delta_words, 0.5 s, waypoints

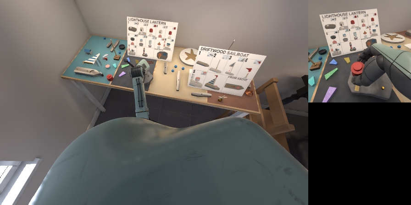R -132 693 669, -46 77 44, 69 -1 73, 61, tips 20 16 149, 31 96 150, 8 96 150, -13 49 74. Base. Head -32 63. Camera 788, 0 89 46, 100 0 0

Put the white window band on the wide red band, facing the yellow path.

R right 27 up 39 near 24 tipaway 0 open 5t500498500i500503500m500503500r500500505 B500500500
